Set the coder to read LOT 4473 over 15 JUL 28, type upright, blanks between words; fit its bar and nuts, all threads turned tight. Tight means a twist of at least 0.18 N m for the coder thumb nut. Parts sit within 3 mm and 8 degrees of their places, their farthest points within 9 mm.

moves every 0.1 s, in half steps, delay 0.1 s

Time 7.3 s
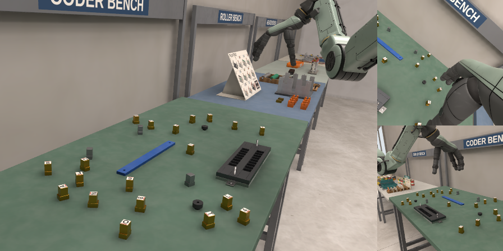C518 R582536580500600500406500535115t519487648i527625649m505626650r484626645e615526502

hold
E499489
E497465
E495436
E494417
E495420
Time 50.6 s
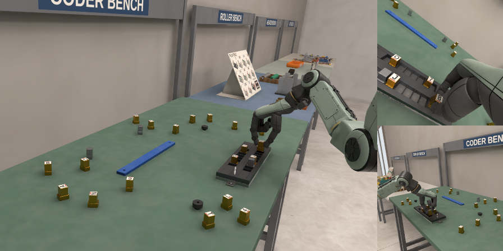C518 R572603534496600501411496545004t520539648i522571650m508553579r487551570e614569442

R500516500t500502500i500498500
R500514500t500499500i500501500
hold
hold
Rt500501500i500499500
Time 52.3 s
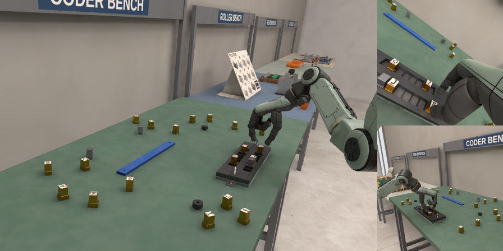C518 R570597534495600501412495547014t520533648i521581650m508551587r487548579e614569443

R403486461500538500500m499501501
R403494461503538500500
R407498463503538500500m500501501
R407496466501538501500
R407498466501536501500
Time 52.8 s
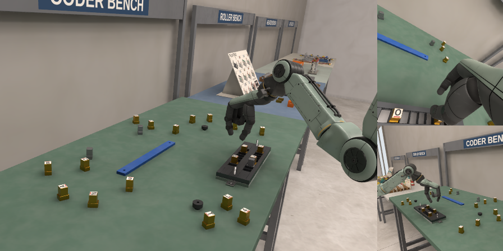C518 R546593524496600503433495574014t520533648i521581650m508552589r487549579e608571433

R408500464501536501500
R407498463501538501500
R401496462501540501500
R397496461500540500500
R399496462500540500500
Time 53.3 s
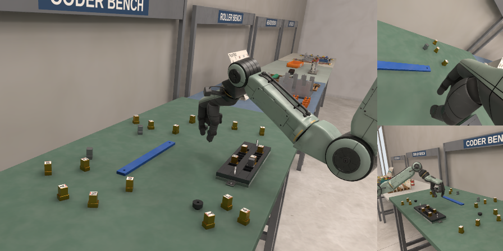C518 R519592514497600505465494593014t520533648i521580650m508552590r487549579e597569433

R401498462500540500500
R411498467500536500500
R425496471501530501500
R453496481501518501500
R483498493499506501500
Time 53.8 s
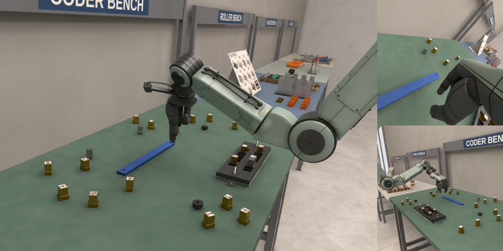C518 R494592505500600507499493600014t520533648i521580650m508552590r487549579e574561436

R500500500
R501500501500500500500
hold
hold
R500492500e501494501
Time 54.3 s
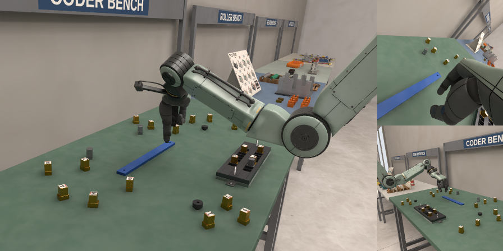C518 R492592504500600507503493600014t520533648i521580650m508552590r487549579e571559436

R501478501e501480501
R501466501e501466501
R500464500e501462499
R500472500e501470499
R500486500e501486499
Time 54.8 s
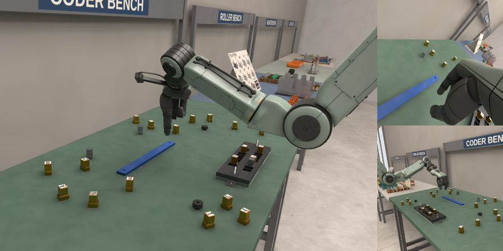C518 R492585504500600507502493600014t520533648i521580650m508552590r487549579e571553436

hold
hold
hold
hold
B501500498
B506500492
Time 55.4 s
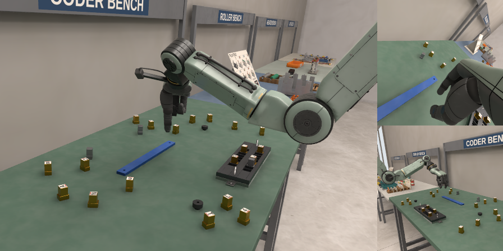C518 R492583504500600507502493600014t520533648i521580650m508552590r487549579e571551436

R500500500 B514500483
B522500474
R496504504 B529499465
B535499456
R500502503 B540498450
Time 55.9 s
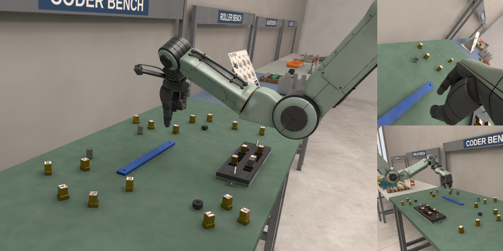C518 R491583518500600507510493599014t520533648i521580650m508552590r487549579e565551445

R501500501 B544498445
B548497442
B551497439
R501502503 B552497437
B551497438
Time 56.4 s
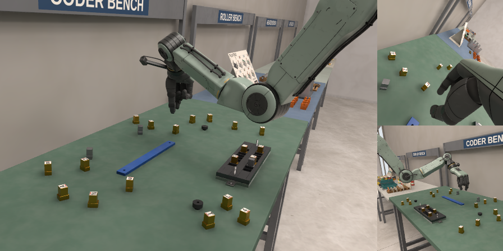C518 R496583558502600507531493595014t520533648i521580650m508552590r487549579e552551470

B550497439
B548497441
B545497445
B541498451
B536498459
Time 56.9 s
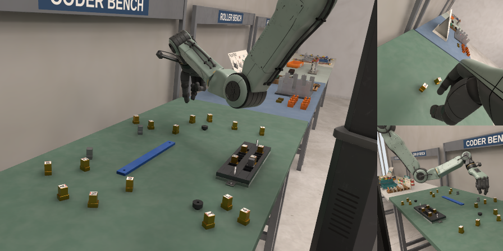C518 R510583599503600506553493585014t520533648i521580650m508552590r487549579e544551501

R499498498 B530499465
B522499473
B515499482
B507499490
R499496496
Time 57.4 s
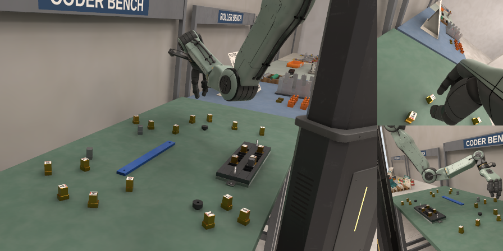C518 R520584620504600505563494578014t520533648i521580650m508552590r487549579e542551517

hold
R500498498
hold
hold
hold
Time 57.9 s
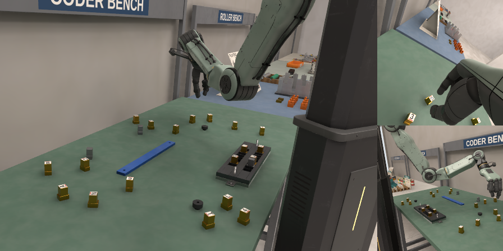C518 R521583620504600505563493577014t520533648i521580650m508552590r487549579e542551518

hold
R498502498 B500500500
R491524496503498505500
R481550493506498509500
R477562490506498509500
